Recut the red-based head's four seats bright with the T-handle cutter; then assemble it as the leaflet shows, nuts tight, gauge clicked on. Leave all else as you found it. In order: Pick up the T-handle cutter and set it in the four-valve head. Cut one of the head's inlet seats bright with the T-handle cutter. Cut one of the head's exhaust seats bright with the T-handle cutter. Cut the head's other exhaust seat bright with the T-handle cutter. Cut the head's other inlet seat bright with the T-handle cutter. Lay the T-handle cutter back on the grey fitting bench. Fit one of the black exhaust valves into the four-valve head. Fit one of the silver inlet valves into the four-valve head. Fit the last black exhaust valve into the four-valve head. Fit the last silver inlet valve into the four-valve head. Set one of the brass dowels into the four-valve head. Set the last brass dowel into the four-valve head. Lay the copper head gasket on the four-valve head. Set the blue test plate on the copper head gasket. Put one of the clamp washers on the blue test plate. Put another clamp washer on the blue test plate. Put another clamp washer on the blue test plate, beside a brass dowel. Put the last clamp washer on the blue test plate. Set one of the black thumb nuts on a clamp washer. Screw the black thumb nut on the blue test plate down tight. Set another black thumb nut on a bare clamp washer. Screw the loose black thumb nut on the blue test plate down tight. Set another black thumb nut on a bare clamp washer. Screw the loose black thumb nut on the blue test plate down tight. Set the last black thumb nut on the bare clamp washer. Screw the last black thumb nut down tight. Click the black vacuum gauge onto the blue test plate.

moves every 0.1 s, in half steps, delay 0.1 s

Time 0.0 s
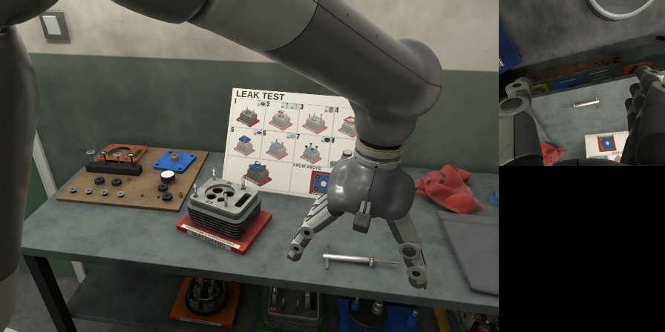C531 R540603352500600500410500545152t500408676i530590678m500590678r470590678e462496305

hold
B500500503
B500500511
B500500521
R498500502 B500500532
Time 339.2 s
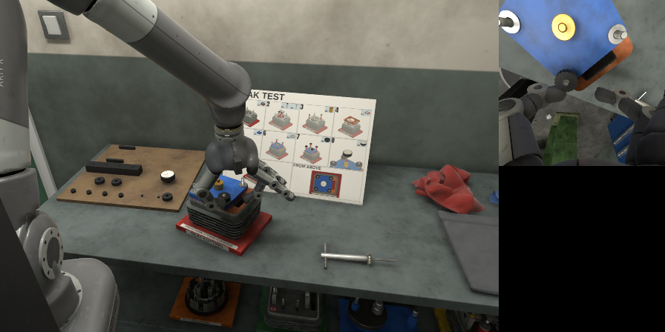C531 R489626417504600501596496527042t500463658i530625657m500529659r470624657e419498374

R500502554t500504499
R462502524t500506499
R417502492t500507499
R444500469t500503500
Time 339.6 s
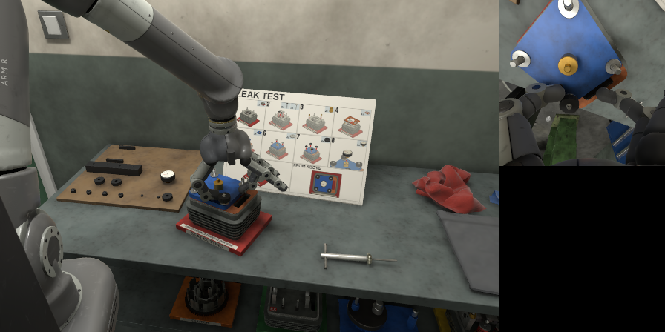C531 R482626425505600501596495526043t500465658i530625657m500531660r470624657e414497373

R504500458t500501500
R516504448t500499500
R502502442m500494499
R530498469m500490498
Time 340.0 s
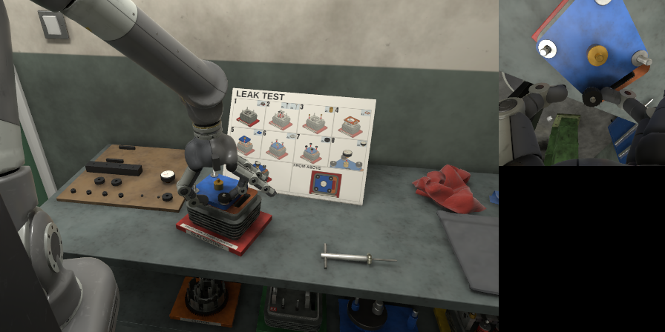C531 R480626417505600502596495527051t500467658i530625657m500541662r470624657e416495366

R581496502m500487497
R567498527m500494498
R504500538m500500499e492514536
R483498549m500502501
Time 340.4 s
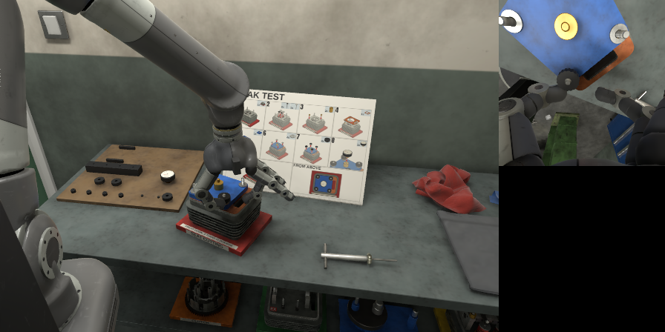C531 R490626416504600501596496527042t500464658i530625657m500529659r470624657e419498374

R502500561t500504499
R480502539t500506499m500502501
R426504502t500508498m500501500
R424502474
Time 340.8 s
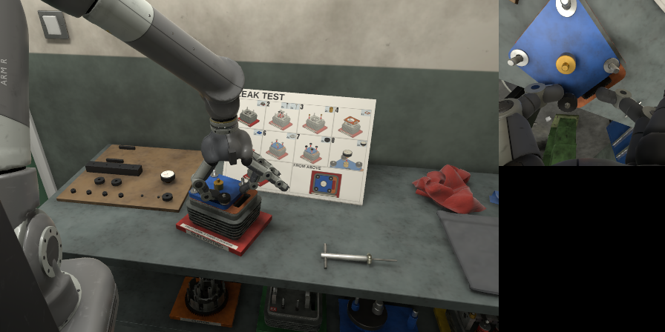C531 R484626426505600501596495526043t500465658i530625657m500531660r470624657e414498375

R483500461t500501500
R519502454t500499500
R505502439
R515498457m500492498
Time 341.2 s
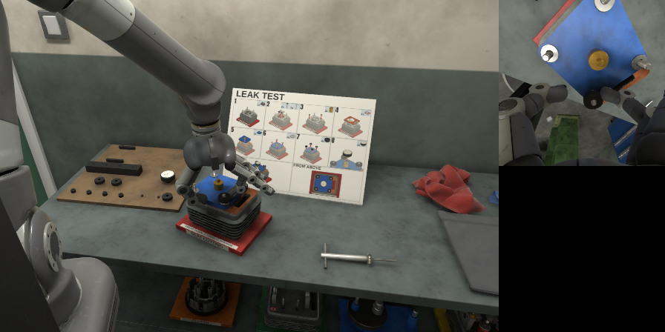C531 R480626418505600502596495527049t500467658i530625657m500540662r470624657e415495367

R562498490m500487496
R581498519
R530500533m500499500
R482498545
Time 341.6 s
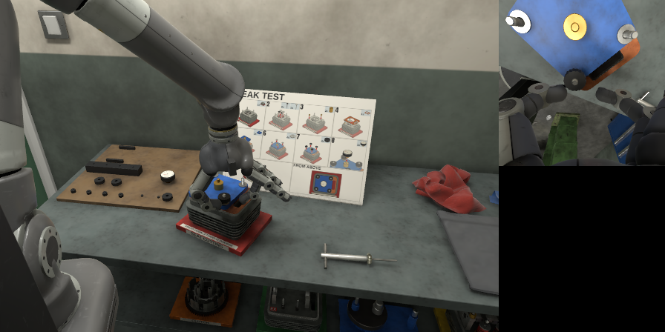C531 R490626416504600501596496526042t500464658i530625657m500529659r470624657e419498375

R487498566m500502501
R506500567t500505499
R512500535t500506499
hold
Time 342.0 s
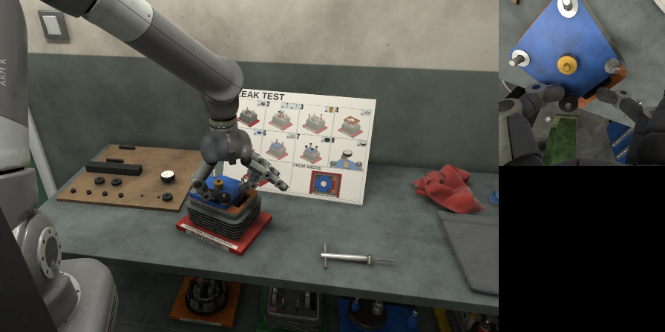C531 R488626427505600501596495527044t500464658i530625657m500531660r470624657e417500380

Rt500501500
hold
R481500494t500499500
R433502480
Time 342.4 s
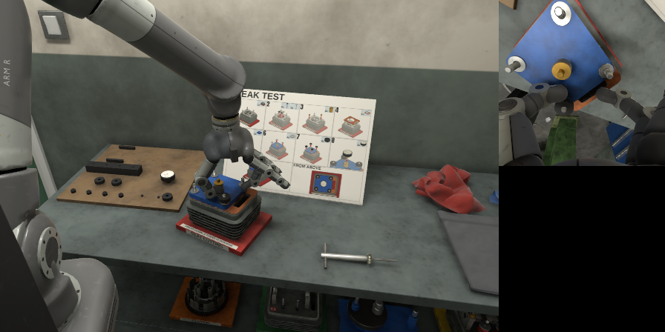C531 R488626428505600501596495526041t500467658i530625657m500531660r470624657e417501381

R418504467
R470502458
R514500454
R512502444
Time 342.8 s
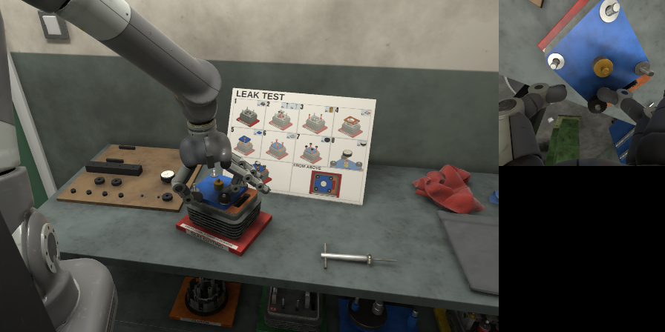C531 R478626422506600502596494528045t500466658i530625657m500535661r470624657e415496369

R508502443m500494499e502494479
R543498474m500488497e504510527
R582496509m500488497
R558498527m500496499
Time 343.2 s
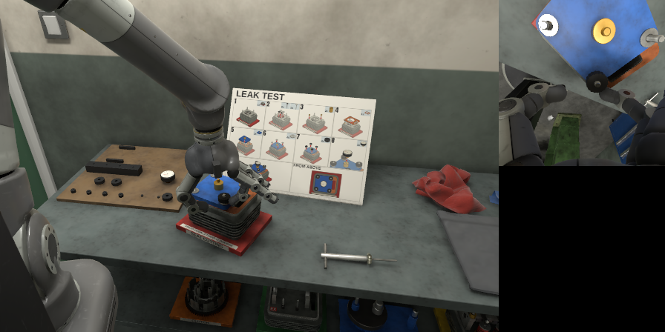C531 R485626415505600502596495527042t500466658i530625657m500532660r470624657e417497373

R498500538m500501500
R480498556
R494500573t500504499
R501500550
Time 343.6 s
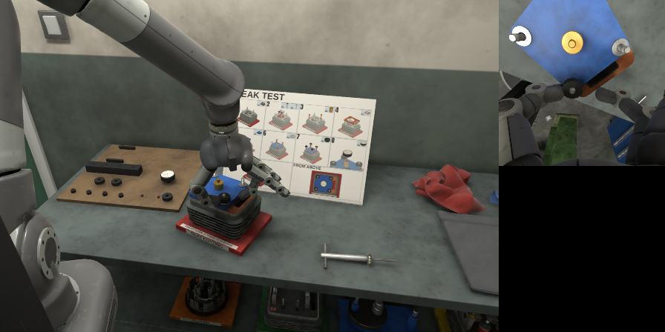C531 R487626423505600502596495527046t500461659i530625657m500531660r470624657e416500380

R490498509t500506498
R478496480501498503500t500502499
R478498468500494504500
R487498467498492506500t500499501
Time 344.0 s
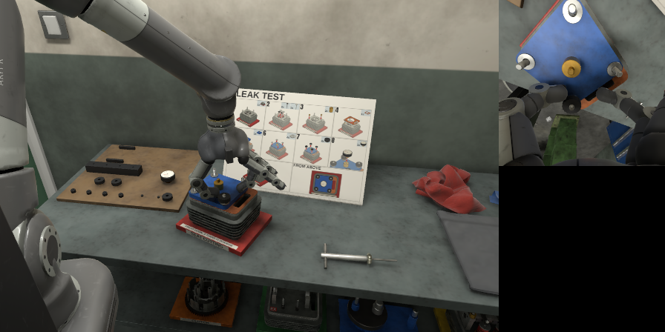C531 R484625425504600501596496528041t500467657i530625657m500531660r470624657e416499377

R493496474497492507500
R499498487498494506500
hold
R501500498
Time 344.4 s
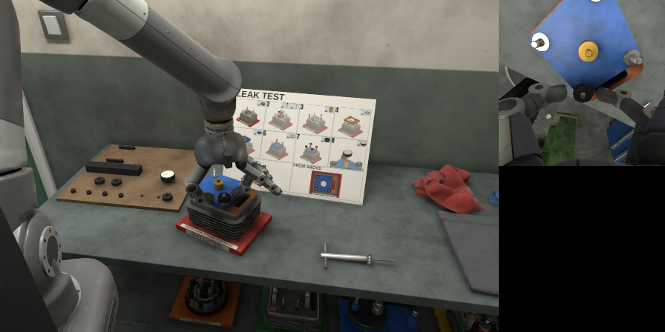C531 R483625420500600500594500533041t500466658i530625657m500531660r470624657e417498375

hold
Rt500503500m500498501
R503500499t500506500m500496501
R503500497m500495500
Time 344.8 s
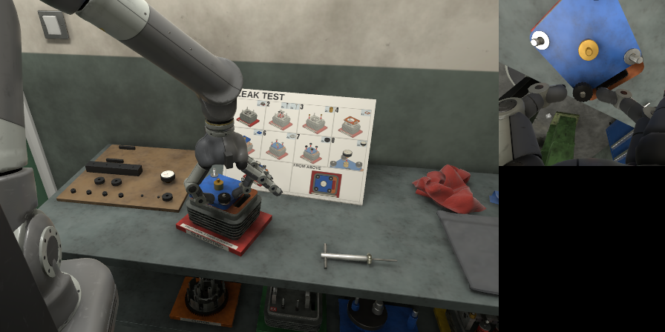C531 R483625420500600500594500533041t500467658i530625657m500531660r470624657e417498375

Rm500495500
Rt500503500m500495500
Rm500495500
Rt500503500m500495500
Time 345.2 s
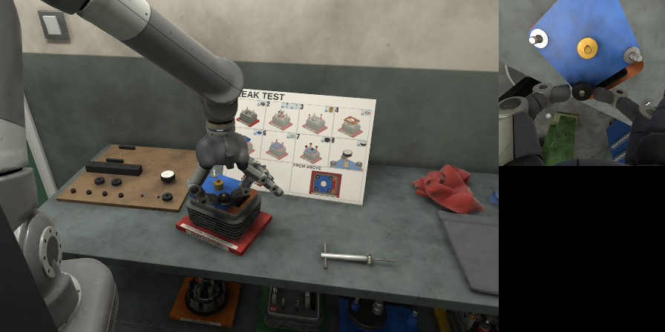C531 R484625419500600500595500533029t500472658i530625657m500525660r470624657e417498375

R500500500500516500500t500503500m500500499
R500500500500536500500t500501499m500496498
R500500500500546500500t500510494i500495505m500481490r500495504
R500500500500546500500t500518489i500493506m500469481r500493506
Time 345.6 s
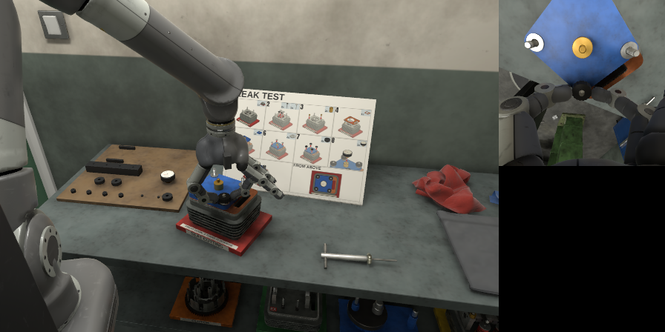C531 R484625419500600500599500515026t500474658i530625657m500523660r470624657e416499376

R500500500500546500500t500522486i500493506m500465476r500492506
R500498500500546500500t500521488i500492506m500466477r500492506
R500498500500548500500t500523487i500492506m500465476r500492506e477510519
R500498500501548498500i500492506r500492505
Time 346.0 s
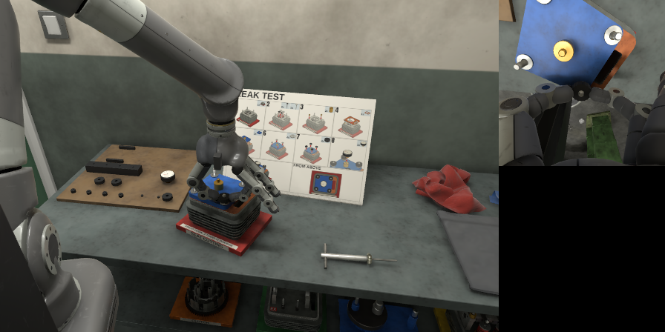C531 R484625419500600500598500480022t500475657i530616664m500521659r470615665e412501380

R500500500501548498500i500492505r500492505
R500500500500548500500i500492505m500464476r500492505
R500500500500548500500i500492505r500492505
R500500500500548500500i500492505r500492505
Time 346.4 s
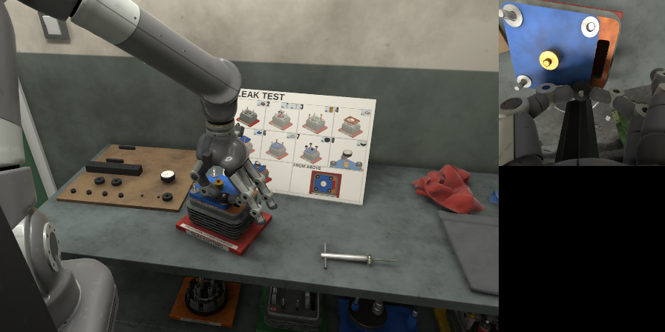C531 R484625419500600501585500447022t500476657i530606671m500521660r470605671e408503384

R500500500500532500500i500494503m500464475r500492504
R500500500498514499500
hold
Ri500497501r500497501
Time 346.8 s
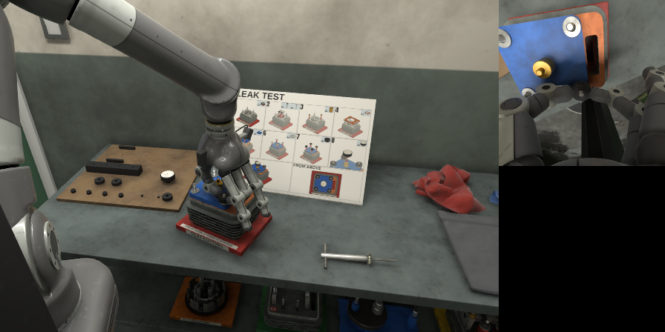C531 R484625419501600500574500433022t500476657i530599675m500521660r470597675e406504386

Rt500519489m500468480r500498501
Rt500508496i500499500m500485493r500500501
Rt500499500i500502499m500499500r500502499
Rt500498500m500501500r500501499
Rt500497500m500502500
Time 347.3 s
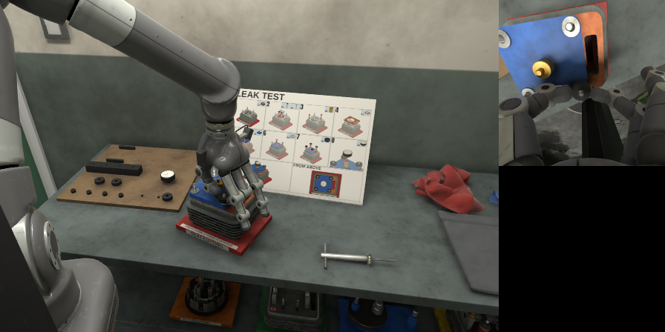C531 R484625419501600500574500433026t500474658i530598675m500523661r470596676e406504386

Rt500497500m500503500
Rt500494500i500511494m500506499r500512494
Ri500518489m500506499r500517491
Rt500498500i500519488m500503499r500516490
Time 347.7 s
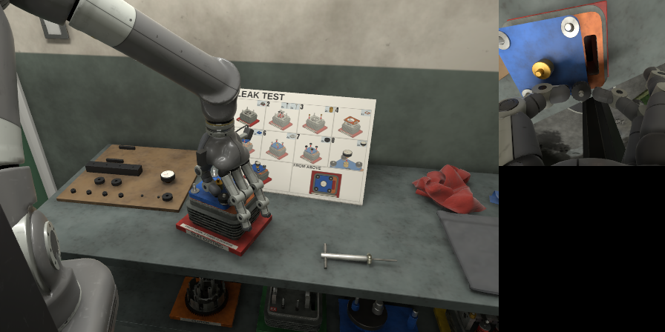C531 R484625419501600500573499432036t500469657i530607670m500528660r470606671e406504386

Ri500515489m500501500r500516489
R500500500500496500500i500509492r500513490
R499500502499468502500i500506495
R499500502499430502500r500504496
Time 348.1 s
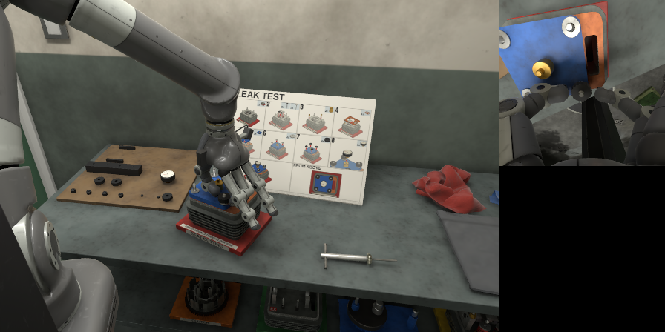C531 R483625420500600500580500440037t500469657i530623659m500529660r470622660e407504385

R499500502500410500500r500503497
R500498500502406501500r500504496
R500498500500406500500
R500500500500410500500
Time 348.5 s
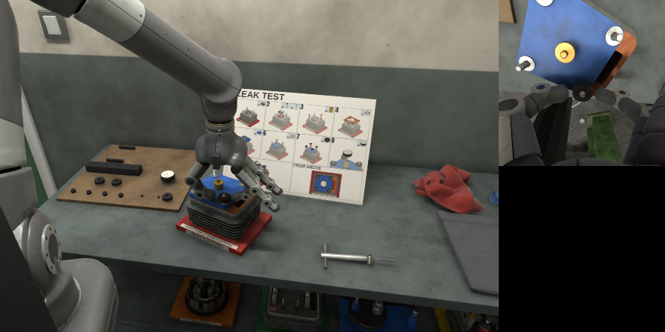C531 R483625420500600500600500497037t500469657i530625657m500529660r470621660e413500378

R499500502500440500500
R500498500500478500500
hold
hold
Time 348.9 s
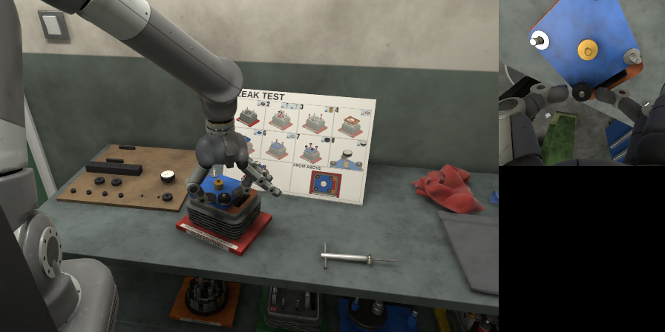C531 R484625420500600500594500533037t500469657i530624657m500529660r470621660e417498374

Rt500503500m500498500r500504497
R501502498t500505500m500495500
hold
Rt500504500m500495500
Rm500495500
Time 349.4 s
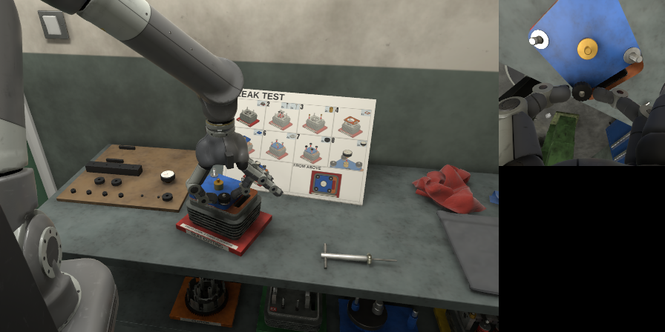C531 R484625419500600500594500533028t500473657i530624657m500525660r470624657e418498374

R498498499500502500500t500498500m500500501
R498500499500520500500t500506497i500498501m500487494r500497503
R500500500500538500500t500515492i500495504m500473484r500493506e485506516
R500500500500546500500t500522488i500493506m500465475r500493506
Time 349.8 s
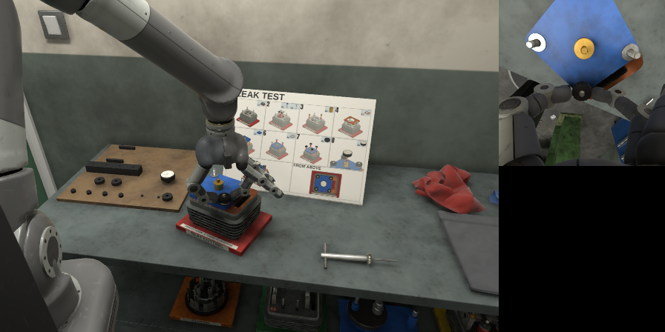C531 R484625419500600500598500519024t500475657i530622659m500522659r470622659e416499376

R498500499500548500500t500520489i500492506m500467477r500492506
R498500499500548500500t500522488i500492506m500465477r500492506
R497500501500548500500i500492506r500492506
R498500499501548498500i500492505r500492505
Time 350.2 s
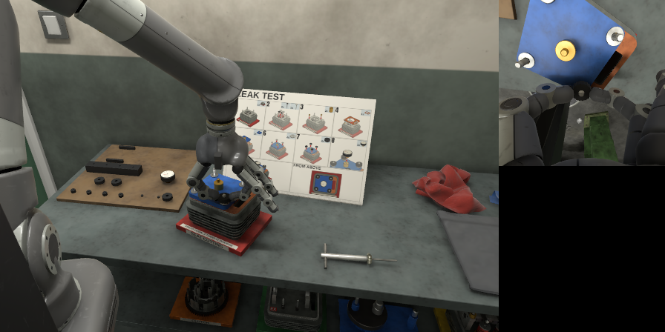C531 R484625419500600500599500483022t500476657i530613666m500521659r470613667e413500379

R497502501501548498500t500522487i500492505r500492505
R498504499500550500500i500492505m500464476r500492505
R499504502500550500500i500492505r500492505
R500504504500550500500i500492504r500494503
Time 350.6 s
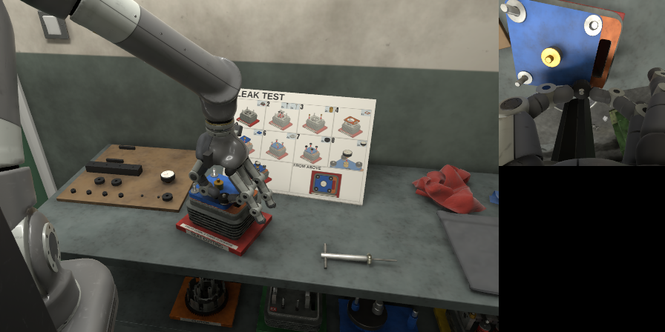C531 R484624419500600500587500450022t500476657i530603673m500521660r470603673e409502382

R499504502500548500500
R500506500500530500500
Ri500497501r500497501
hold
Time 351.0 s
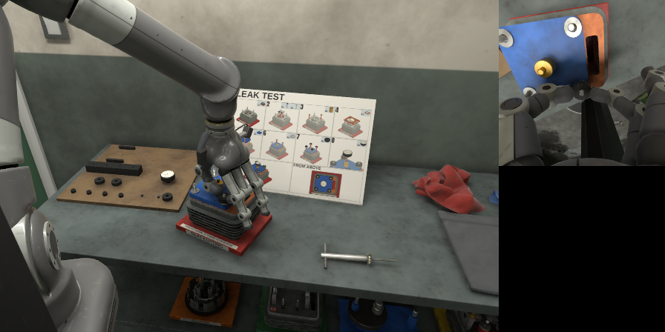C531 R484624420500600501575500434022t500476657i530596676m500522660r470598675e407503385

Rr500496502
R500500500500500500500
hold
hold
hold
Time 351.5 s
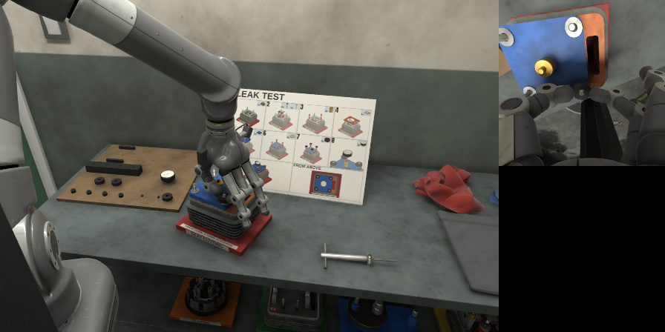C531 R484624419500600501576500435022t500476657i530595676m500521660r470595677e407503384

R500500500500500500500
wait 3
Rt500521488m500466477
Rt500510495m500482491
Rt500499500m500499500
Rt500498500m500501500
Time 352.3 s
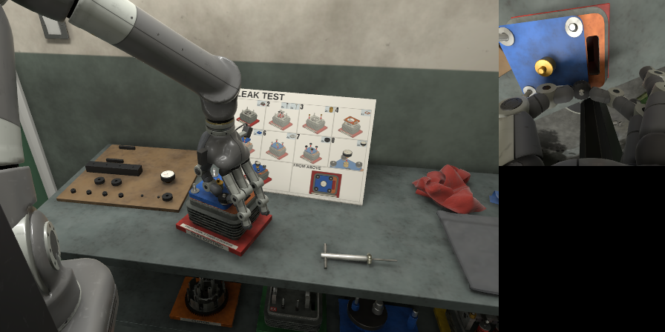C531 R484624419500600501576501435022t500476657i530595676m500521660r470595677e407503384

Rt500497500m500503500
Rt500496500m500504500
Rt500490502i500510495m500509500r500510495
Rt500492501i500517491m500510500r500517491
Ri500517490m500506499r500521487
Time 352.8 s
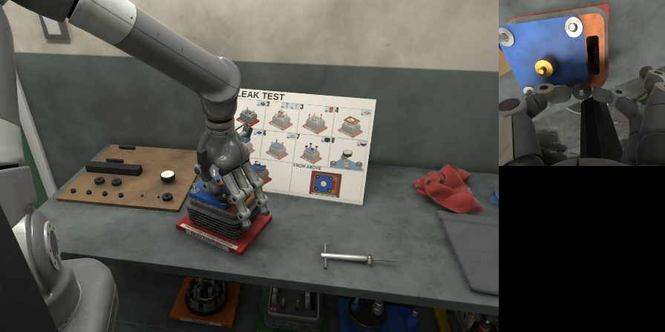C531 R484624420500600501576501435035t500470658i530600674m500528660r470599674e407503384

Ri500516489m500502500r500519487
Rt500499500i500514490
Ri500510492r500508493
Ri500506495r500504496
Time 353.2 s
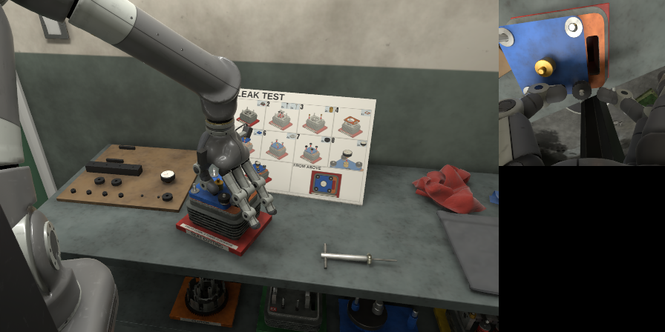C531 R484624420500600501576500435043t500466658i530620661m500532660r470621660e407503384

R500494500498504499500r500504497
R500484500498506499500
R488468508500498500500i500501499
R473450524499486502500
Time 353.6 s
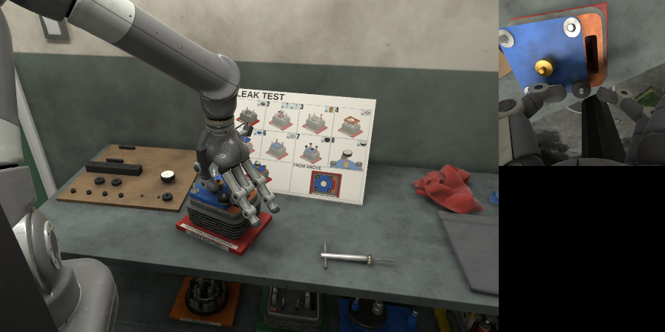C531 R483622420501600500574500433043t500466658i530624658m500532660r470624658e405502382

R450448545499470502500
R426458565500456500500
R414468575500444500500
R410476580500436500500
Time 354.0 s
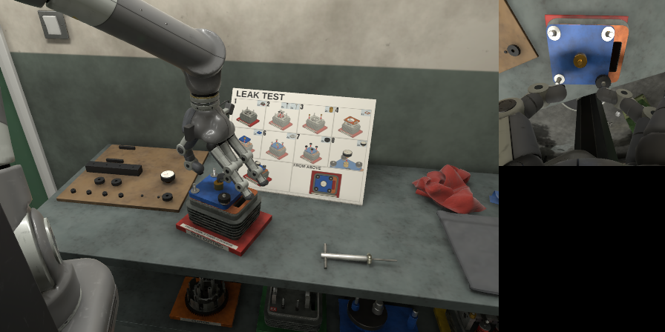C531 R471612431501600500589500454043t500466658i530625657m500532660r470625656e401499374

R412486581500434500500
R410494578499432502500
R418520571499434502500
R432552561500436500500
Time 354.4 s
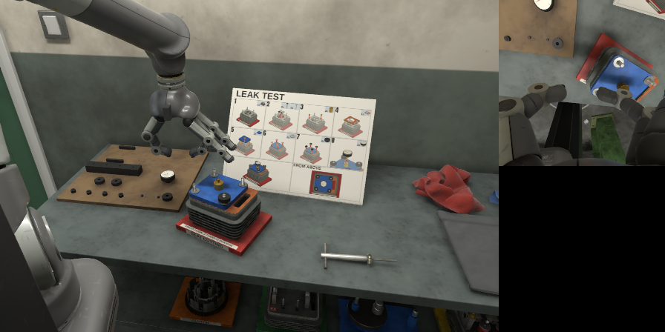C531 R453609446501600500600499498043t500466658i530625657m500532660r470625656e400499374

R449584546502440501500
R467606530501444503500
R483606515501454503500
R493594508502466501500
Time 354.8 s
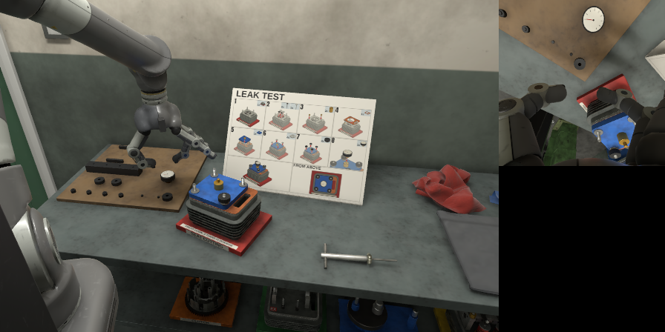C531 R441628457500600499588500548043t500466658i530625657m500532660r470625656e398507388

R497570501504480501500
R501546498502490501500e498516521
R503524497
R503510499
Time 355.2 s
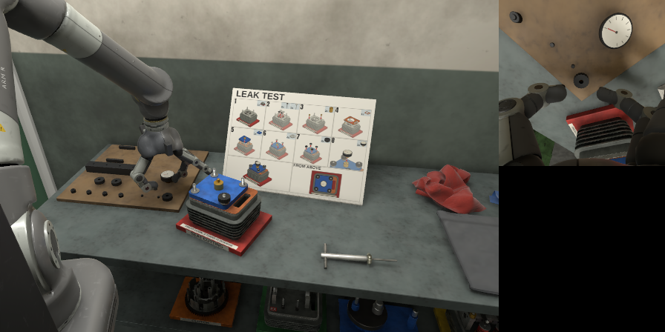C531 R440642458500600499580501560043t500466658i530625657m500532660r470625656e398511394

hold
hold
hold
R503508499
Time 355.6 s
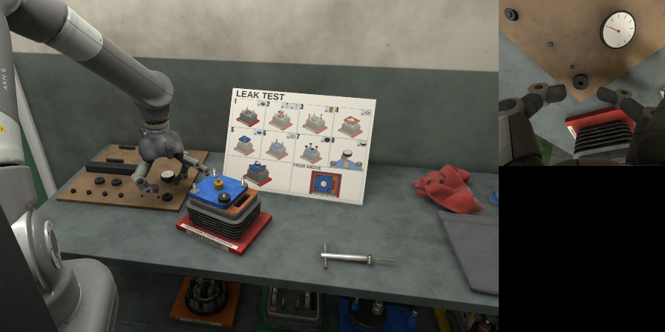C531 R440642458500600499580500560043t500466658i530625657m500532660r470625656e398511394

R503520497
R503534499
R501542498
R500536500
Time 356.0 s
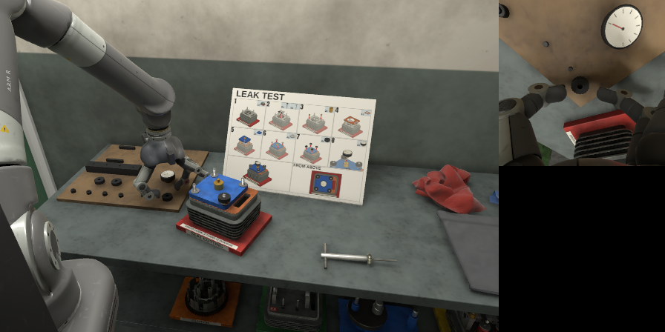C531 R441649457500600499580501560043t500466658i530625657m500532660r470625656e398514398

R500524500
hold
R501502498
hold
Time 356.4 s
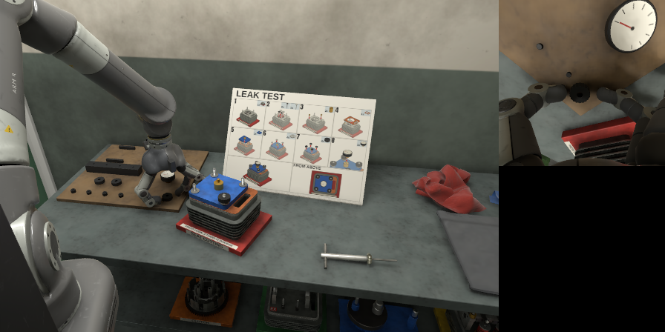C531 R441652457500600500580500560043t500466658i530625657m500532660r470625656e398515399

hold
Rt500505500m500496500
Rt500506500m500495500
Rt500506500m500495500
Rt500504500m500495500
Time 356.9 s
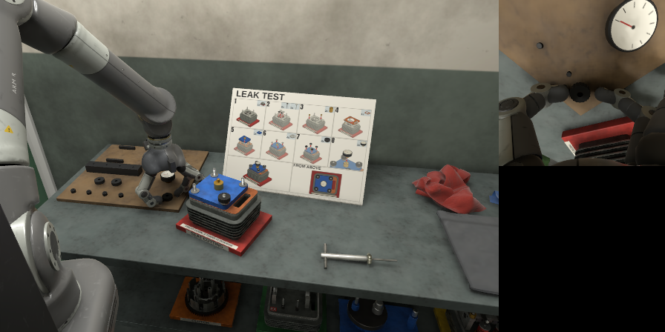C531 R441652457500600500580500560035t500470658i530625657m500528660r470625656e398515399

Rt500503500m500495500
Rm500495500
Rt500503500m500495500
Rt500499500m500499500
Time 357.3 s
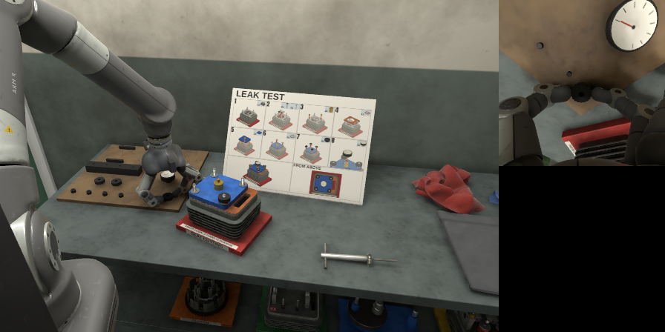C531 R441652457500600500580500560027t500473658i530625657m500523660r470625656e398515399

Rt500500499i500499501m500498499r500498502
Rt500502498i500494506m500495497r500493506
R500498500t500504498i500493506m500493497r500493506
R500486500i500492506r500492506
R500470500502498501500t500505498i500492506m500493497r500492506
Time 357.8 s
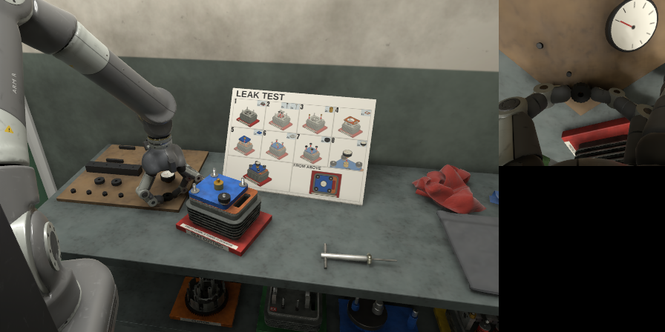C531 R441652457500600500580500560025t500473657i530620661m500521659r470620661e398515399

R504444500502488501500i500492506m500493498r500492506
R512418496500474500500i500492505r500492505
R530400488498460499500i500492505r500492505
R553396480498448499500i500492505m500493497r500492505
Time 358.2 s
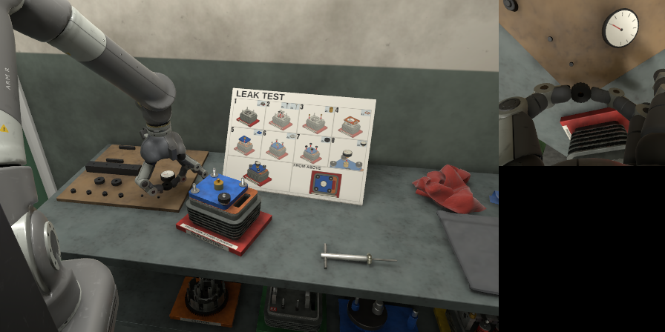C531 R442640457500600501574500567024t500473657i530611668m500521660r470611668e400509392

R579410474500438500500i500492505r500492505
R598430466500432500500i500492505r500492505
R611450460498432499500
R615462460498434499500
